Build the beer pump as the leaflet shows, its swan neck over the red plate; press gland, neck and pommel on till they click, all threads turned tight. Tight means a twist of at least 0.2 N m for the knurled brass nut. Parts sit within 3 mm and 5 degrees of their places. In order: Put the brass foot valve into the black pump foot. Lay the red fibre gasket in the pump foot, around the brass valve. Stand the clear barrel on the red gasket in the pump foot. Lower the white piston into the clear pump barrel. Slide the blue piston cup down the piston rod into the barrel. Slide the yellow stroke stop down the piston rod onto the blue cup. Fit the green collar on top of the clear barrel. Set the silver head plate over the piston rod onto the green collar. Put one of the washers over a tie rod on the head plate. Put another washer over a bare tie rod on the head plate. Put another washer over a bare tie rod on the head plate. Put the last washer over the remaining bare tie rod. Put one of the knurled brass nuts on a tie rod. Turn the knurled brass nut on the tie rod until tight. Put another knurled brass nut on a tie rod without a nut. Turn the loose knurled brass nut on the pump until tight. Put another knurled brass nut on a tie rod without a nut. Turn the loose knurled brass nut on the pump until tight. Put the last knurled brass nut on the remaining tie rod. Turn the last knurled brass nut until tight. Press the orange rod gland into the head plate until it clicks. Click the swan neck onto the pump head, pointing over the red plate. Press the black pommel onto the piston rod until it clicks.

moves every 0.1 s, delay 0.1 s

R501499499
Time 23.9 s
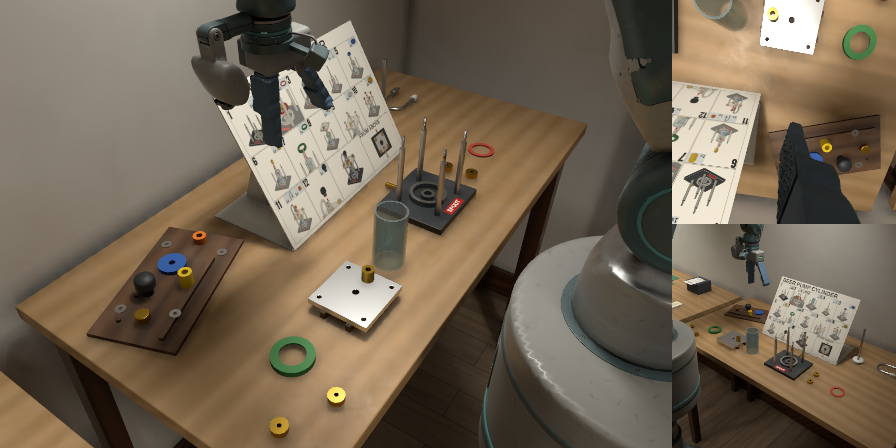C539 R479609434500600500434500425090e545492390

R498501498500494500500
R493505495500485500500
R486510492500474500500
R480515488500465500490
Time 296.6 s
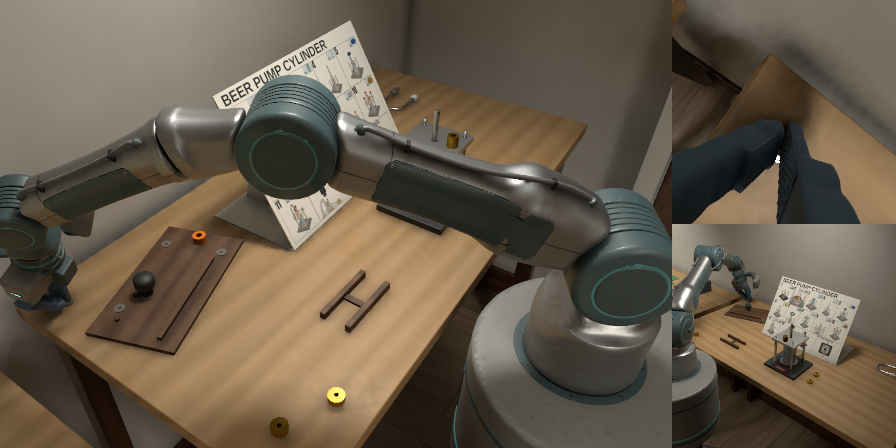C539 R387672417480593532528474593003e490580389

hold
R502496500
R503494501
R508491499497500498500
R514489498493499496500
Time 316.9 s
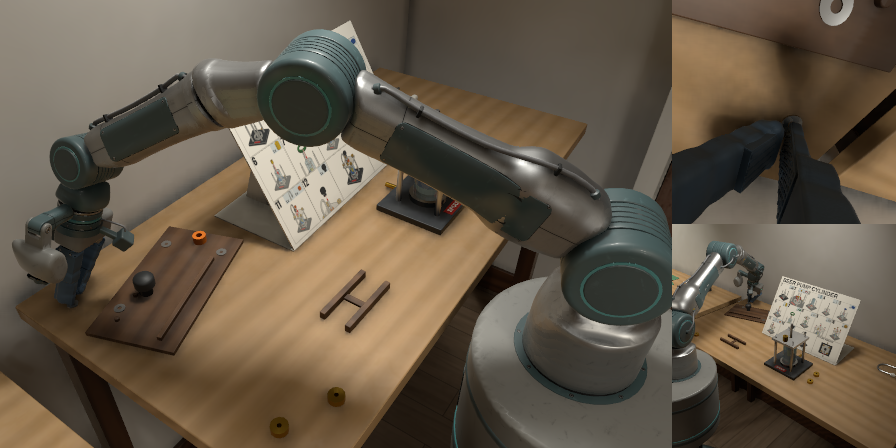C539 R390672417467593483475474407003e495574405

R498501498
R497501497
R497501497
R498501497
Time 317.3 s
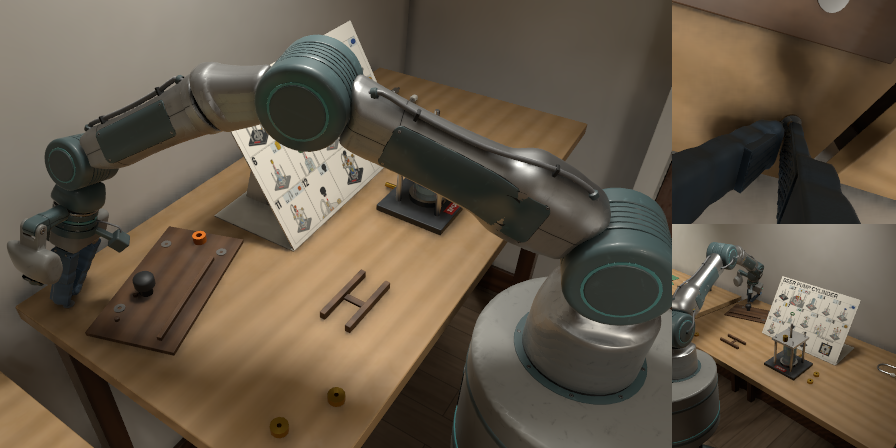C539 R388672416467593483475474407003e494575404

R498501497
R497501497
R497500497
R498501497
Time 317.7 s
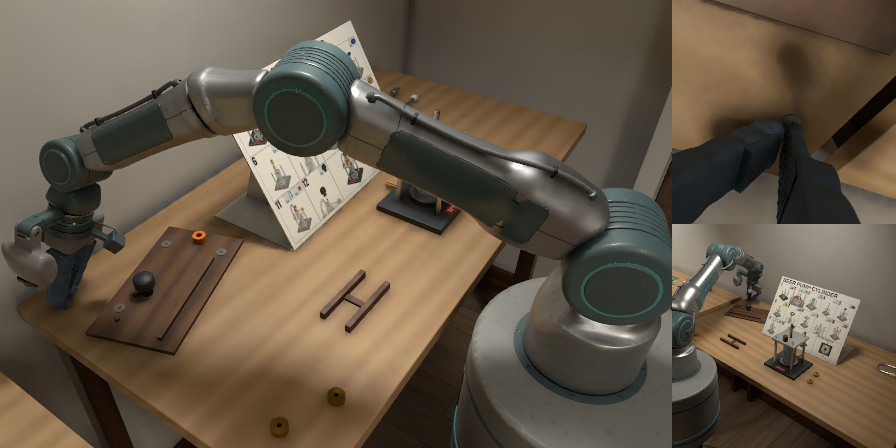C539 R387672416467593483475474407003e494577404

R499501498
hold
hold
hold
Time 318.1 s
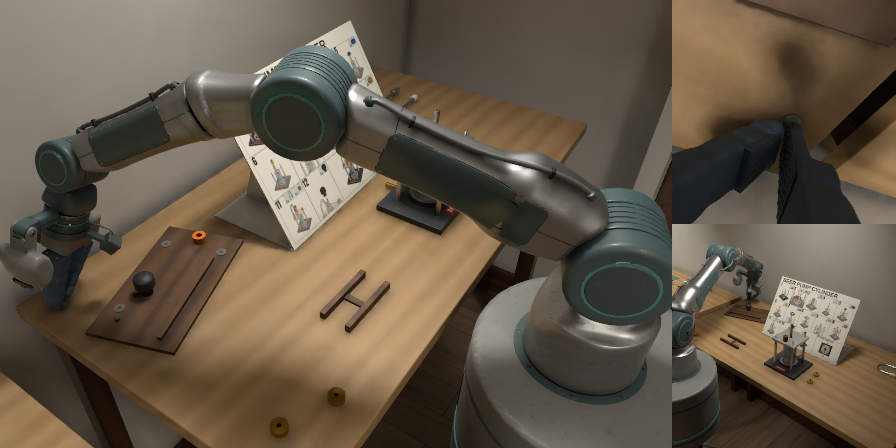C539 R386672415467593483475474407003e493577404

R501496499
R501493499
R500490499501500497500
R500490499503501493500
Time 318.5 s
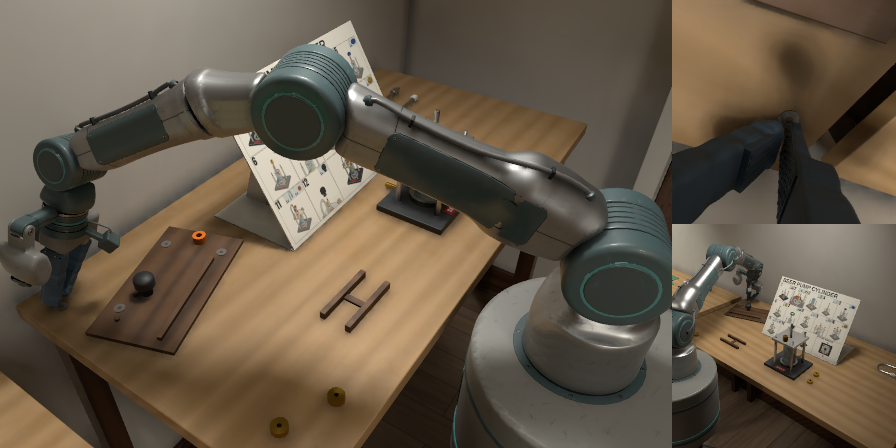C539 R386670415469594484475475406003e493578403

R498491499504501491500
R499492500504501492500
R501495501503501495500
hold
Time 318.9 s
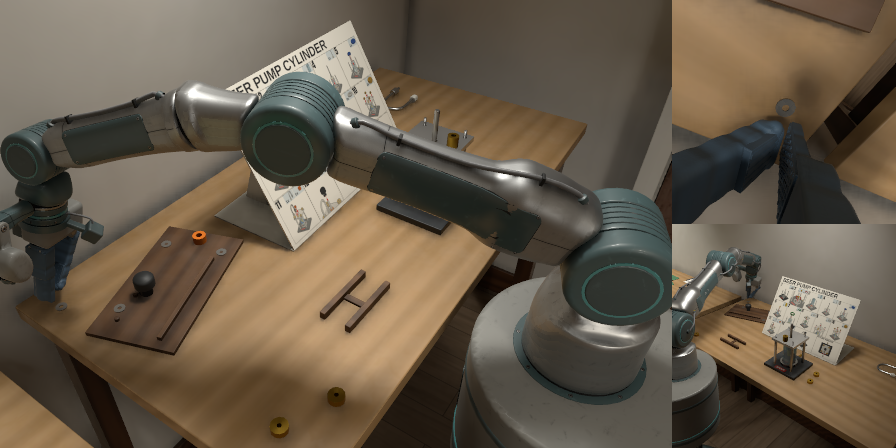C539 R385668415479597489471483406003e490586401

hold
hold
R509496495503491501500
R517493489507481502500
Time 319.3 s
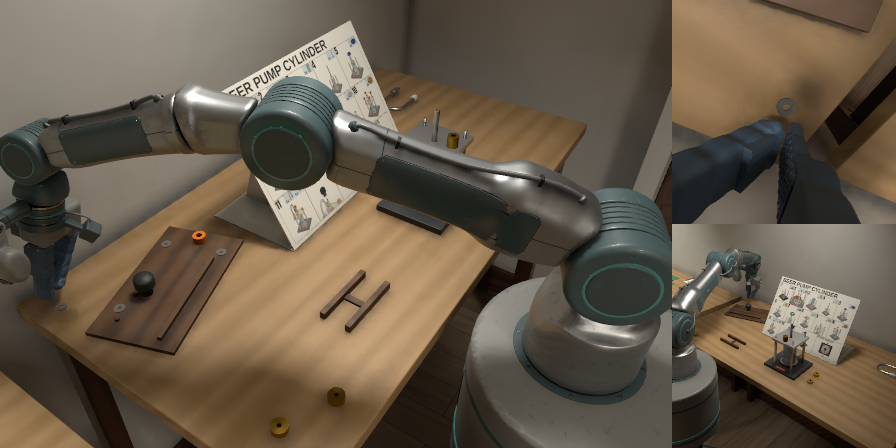C539 R386668415479597490475485404003e490584401

R524491484512471503500
R527494483515464503500
R526497484516460502500
R523497486516459500500
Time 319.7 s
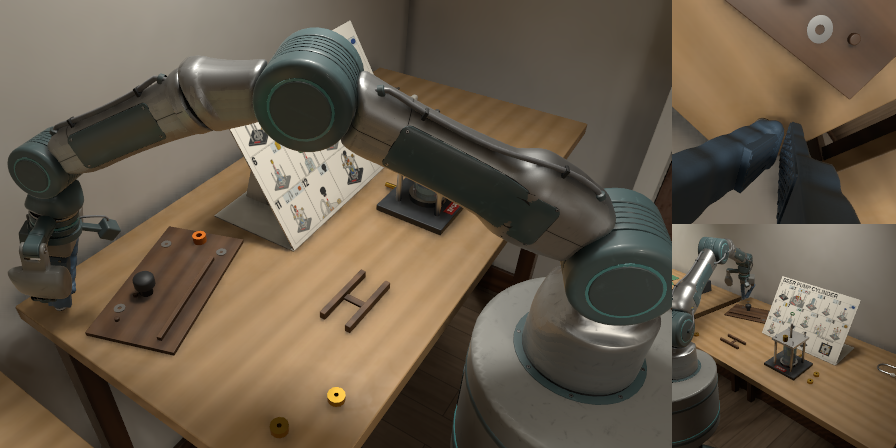C539 R395666408478597499524504403003e497566394

R520498488517459499500
R517498489517459498500
R514498492517459497500
R510497495517460495500
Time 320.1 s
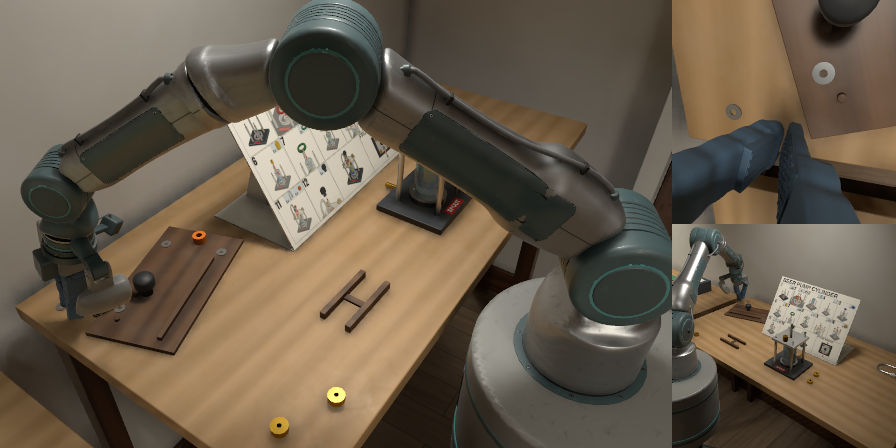C539 R402666403477597510574524437003e501558389

R506497498517460494500
R502498499517460494500
R499498502517460493500
R497498504517460491500
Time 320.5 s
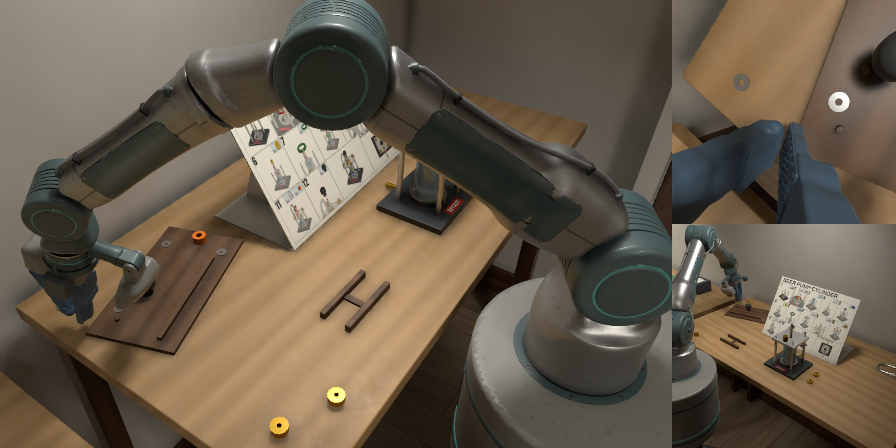C539 R403665403477595520597525495003e501557385

R493498507517460490500
R489498509517461490500
R486499511517462489500
R485500512517464488500
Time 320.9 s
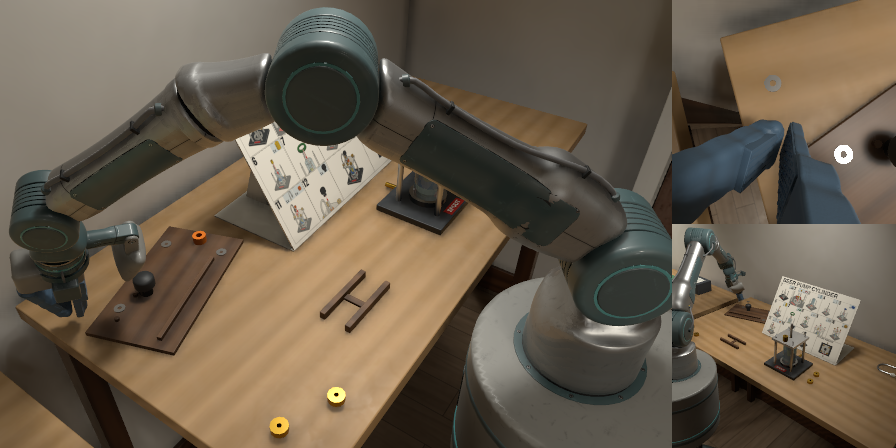C539 R398665407477592530585504553003e498562383

R486502512514470490500
R488503509510478493500
R494502505505488496500
hold
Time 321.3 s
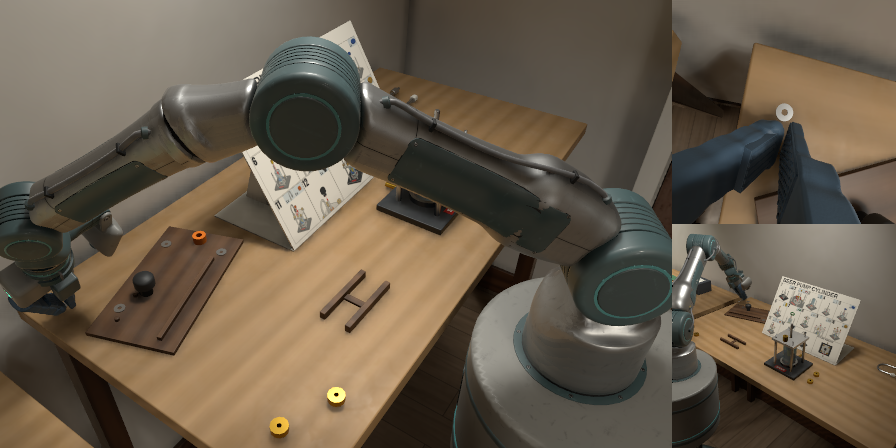C539 R393667410477590536562485577003e495568383

hold
hold
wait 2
R501499500
hold
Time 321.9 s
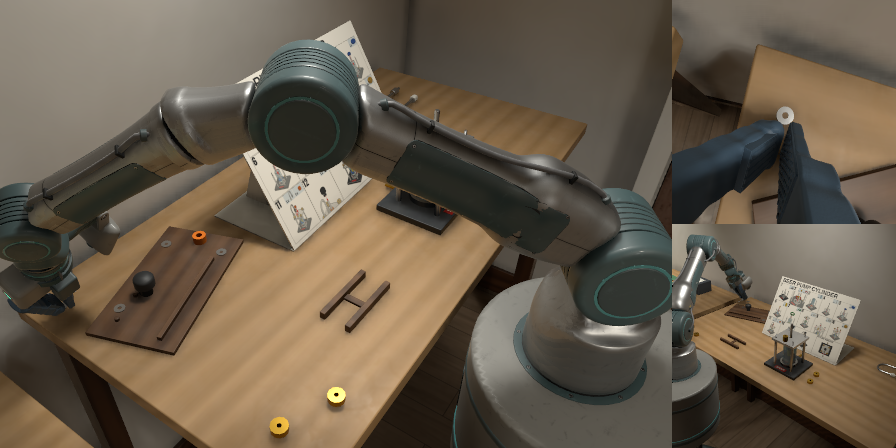C539 R393667410476590536562485577003e495568383

hold
hold
R495500504
R490503509
R487506512
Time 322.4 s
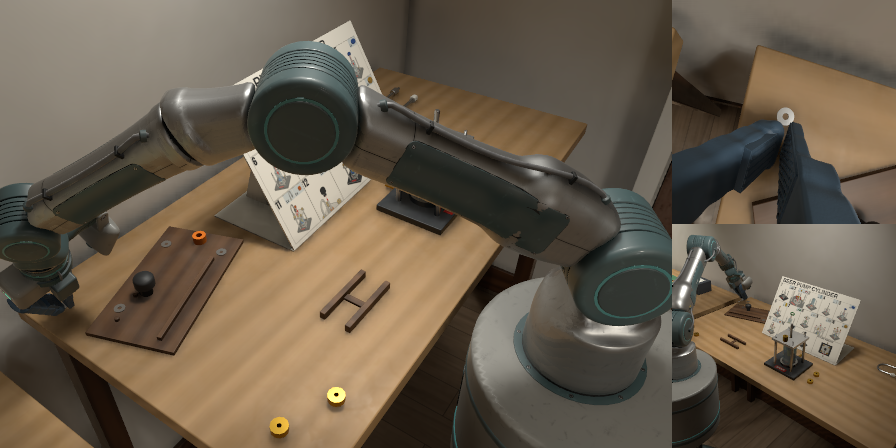C539 R391667411476590536562485577003e493571384

R487505511501500500500
R491505508
R496506504
hold
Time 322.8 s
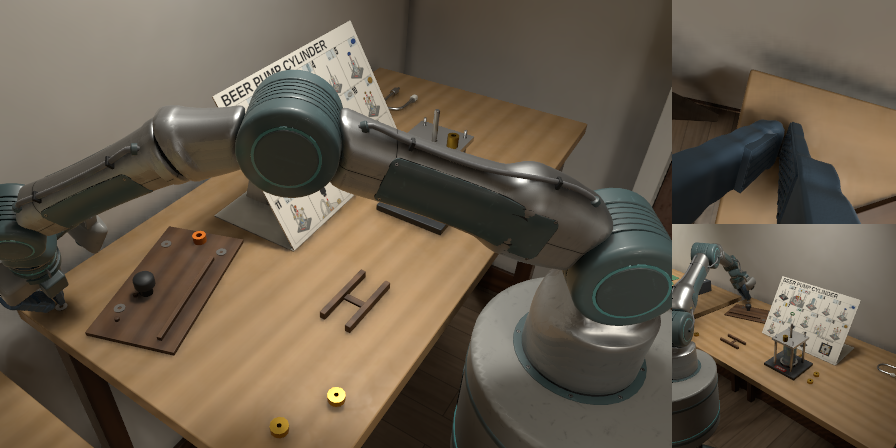C539 R386671415477590537562484577003e490578386

R501500500
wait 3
R501499500
R501500500
hold
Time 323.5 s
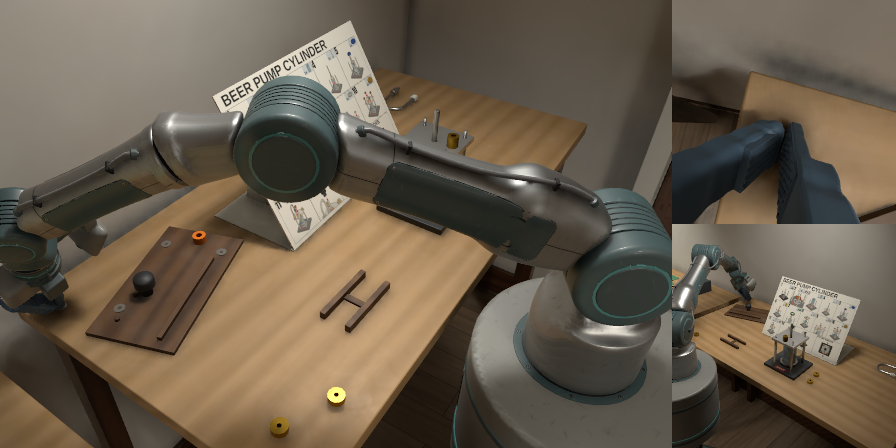C539 R386671415477590537562484577003e490579386

R504500495
R507500487
R510500479
R511500476
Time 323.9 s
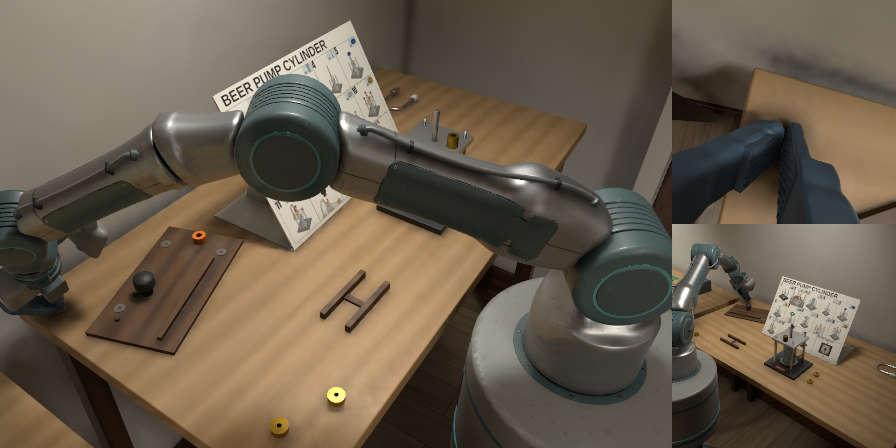C539 R387671412476590537562484577003e491576383

R513500476
R516500478
R519500480
R521500482499501500500
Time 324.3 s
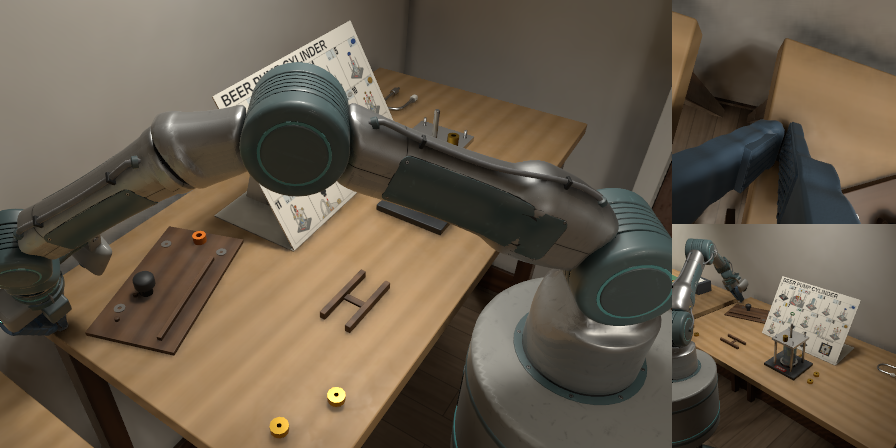C539 R392671403476590537562484577003e494570379

R522500483500503500500
R523501485500504500500
R523500485499506499500
R523500488498509498500
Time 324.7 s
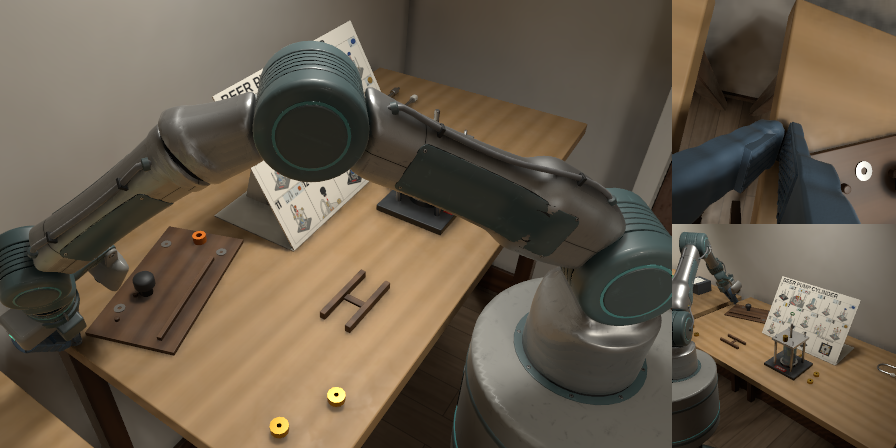C539 R401672396478590538565485575003e497563375

R523500488498513498500
R523500489497515498500
R523499490497516498500
R524499491497516497500
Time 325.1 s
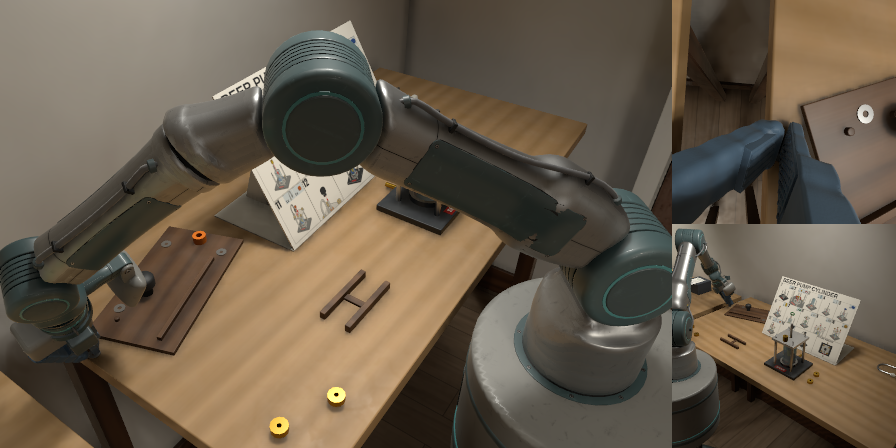C539 R410672391487592538577485562003e499561373

R522499490497517498500
R520499491497516498500
R519498493496516498500
R519498494496516498500
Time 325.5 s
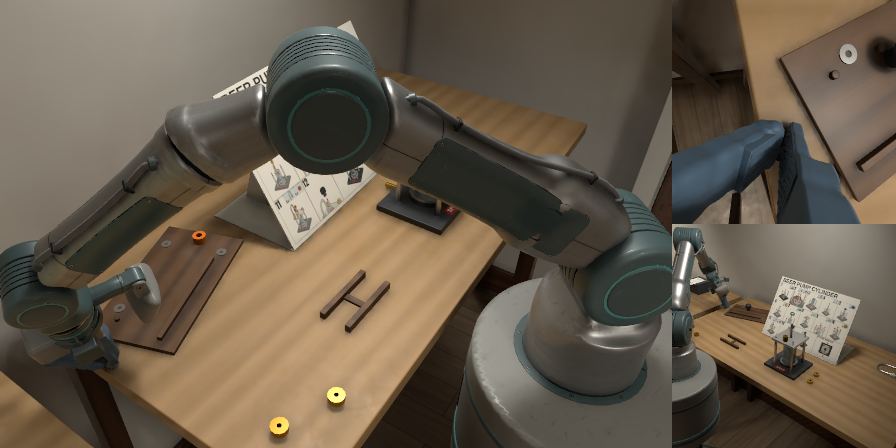C539 R418672387498593536589485543003e500560372

R519499494496517498500
R518500492496517498500
R518500492497516499500
R519500493497516499500
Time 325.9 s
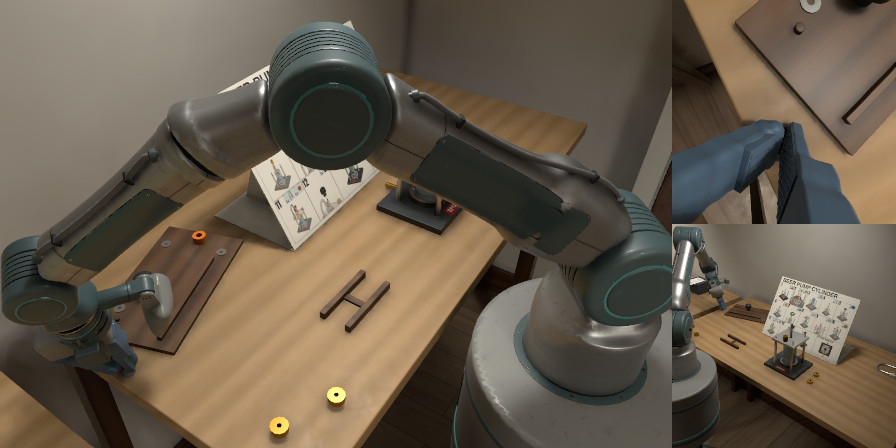C539 R426672384508595530597485521003e500559372

R520500493496516499500
R520500493496517499500
R520499492496516499500
R519499491496515499500
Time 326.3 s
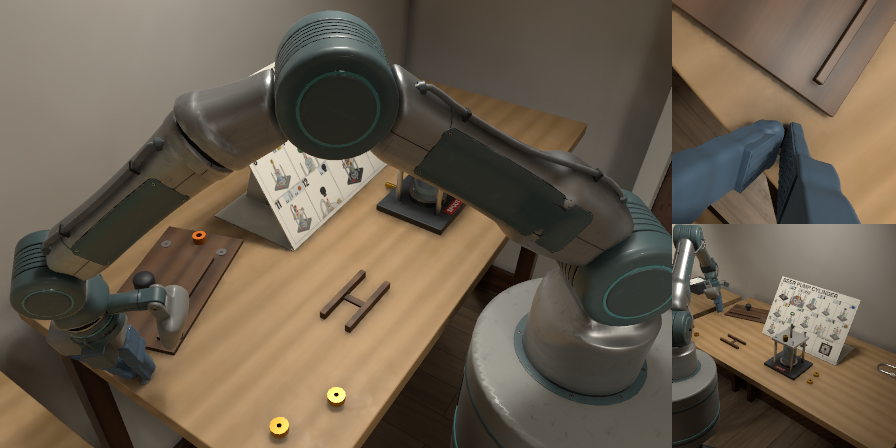C539 R433672381516596522599485498003e502556373

R516499490496513500500
R513499489497510500500
R508498489498507500500
R501498490
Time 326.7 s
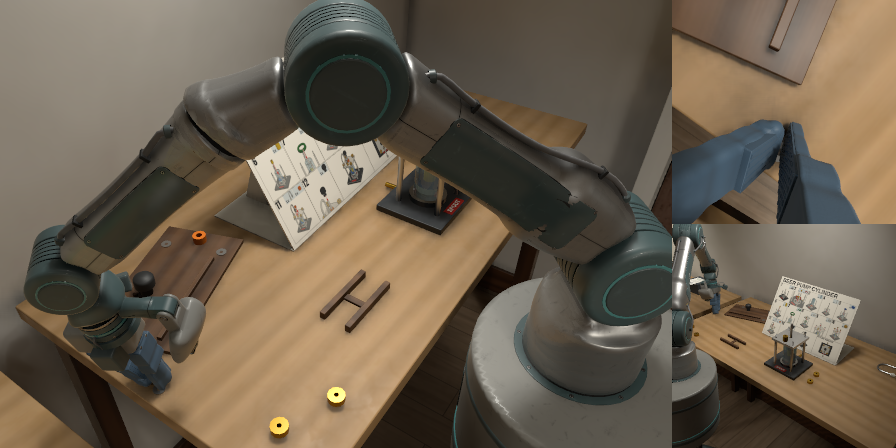C539 R439672377519597515597484482003e504554373

R498498493
hold
hold
hold
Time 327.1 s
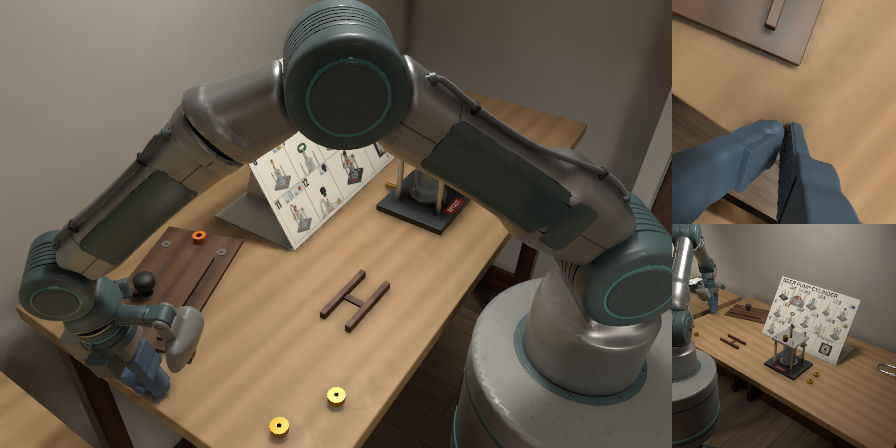C539 R439672374519597514597484480003e504554372

R501499499
R500499498
R499500497
R499500496
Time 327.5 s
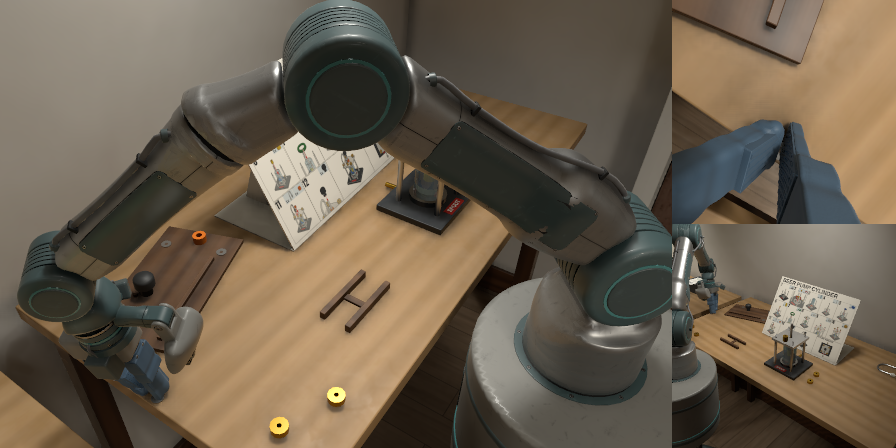C539 R438672374519597514597484481003e503554372

R499500496
R499500496
R499500498
R500500499
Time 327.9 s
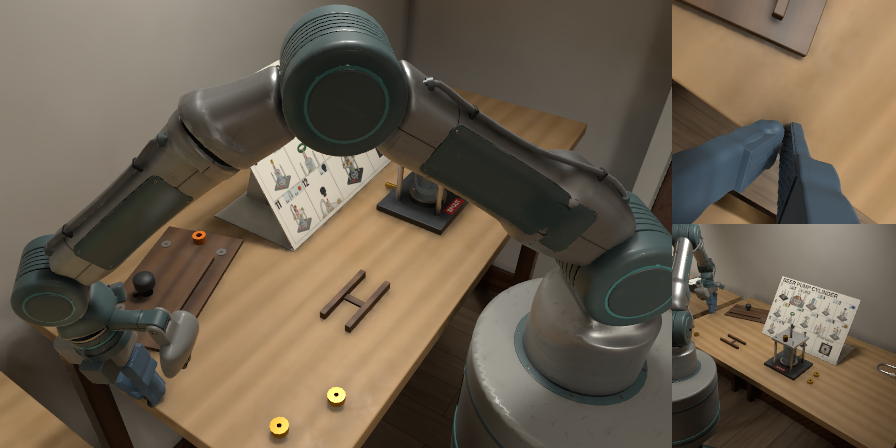C539 R437672372520597514597483481003e503556371

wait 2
R501500500
R501497500
R501493500
R502488500501496498500
R504485499503488495500
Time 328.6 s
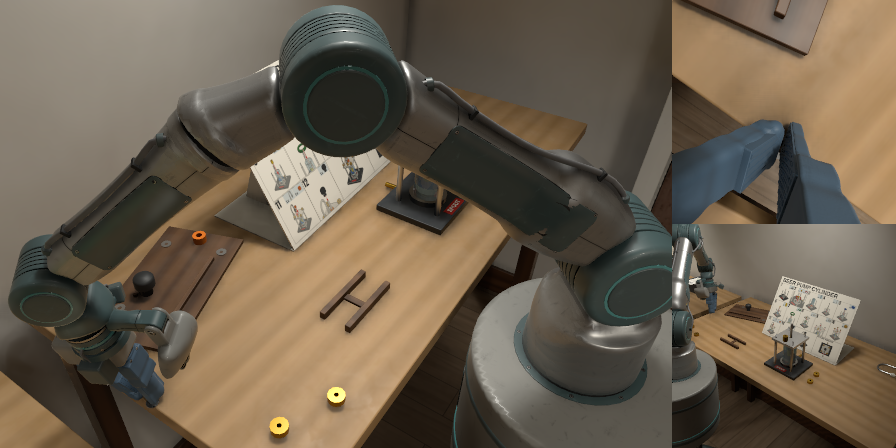C539 R437671372520597514597483481003e503555371

R506484498506479490510
R508484497508471485500
R508485497508467480522
R509487497508467477500
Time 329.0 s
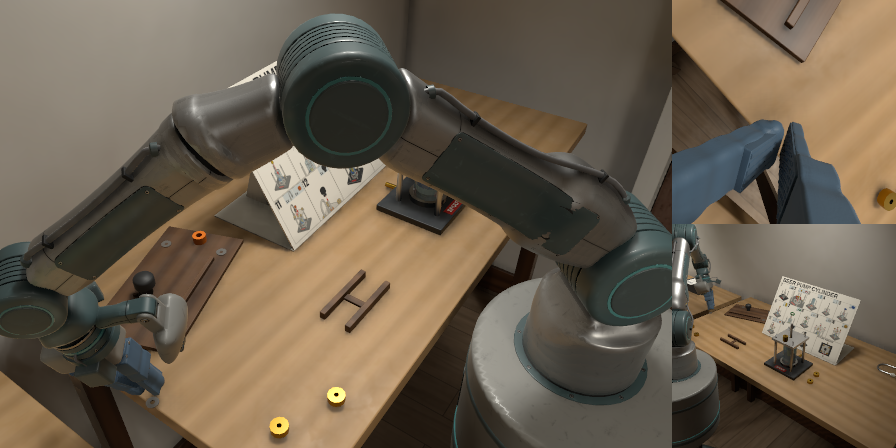C539 R439665371528591530594467511017e501559364

R509491497507468475508
R509493497506469473500
R509496497505473473500
R508500497504478476500
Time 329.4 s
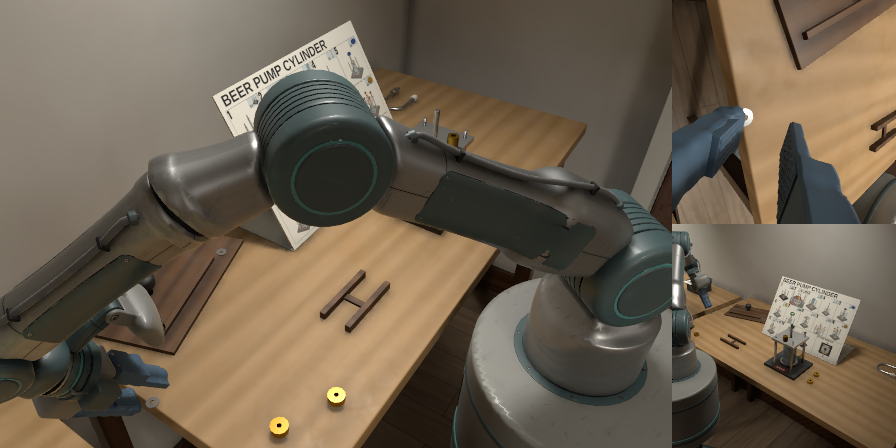C539 R442661370540575554562435544033e497569356

R506506498502485482500
R504514499501492489500
R503515501501496495500
R502508500
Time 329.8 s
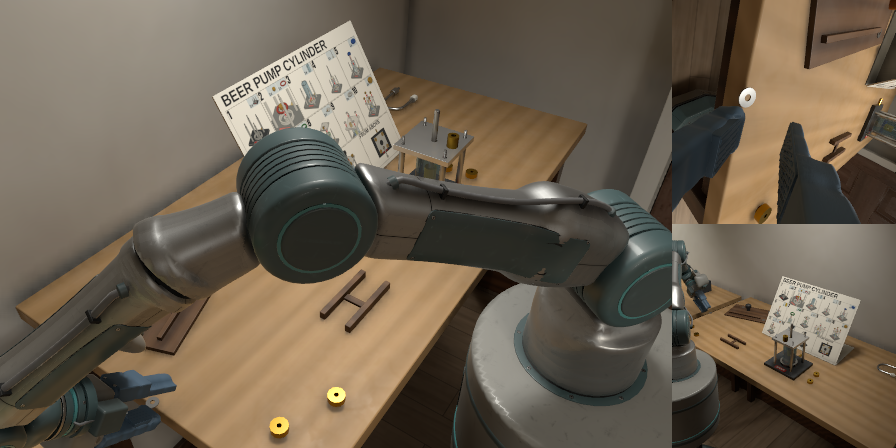C539 R444666369544563564536422551033e494578352

R502501500500500500500
hold
hold
hold
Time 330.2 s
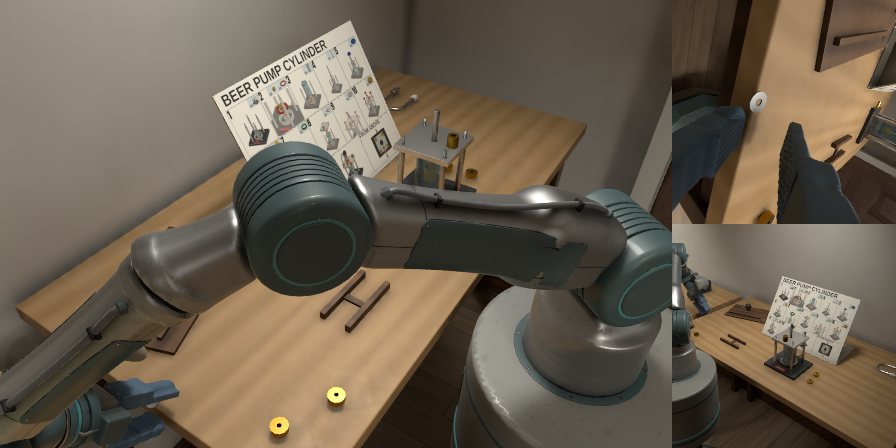C539 R444667369544562564536422551033e494578352

R494503503
R487507506
R487511507
R491511505
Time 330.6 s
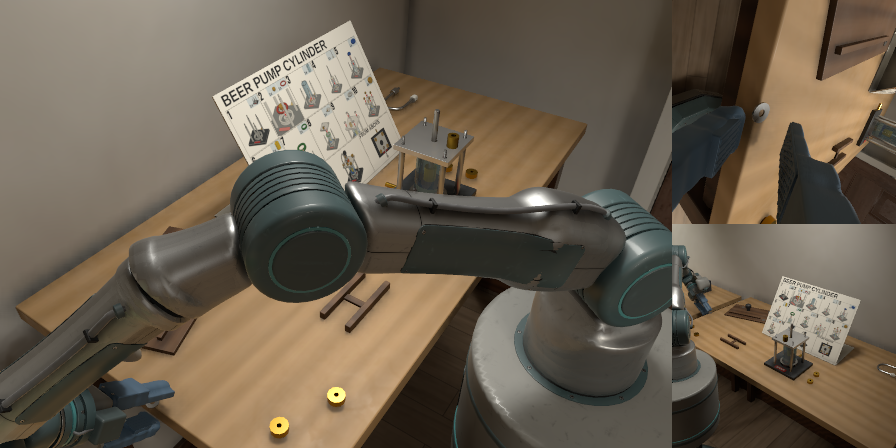C539 R440669370544563564536422551033e491584353

R497506502
hold
hold
R501499500
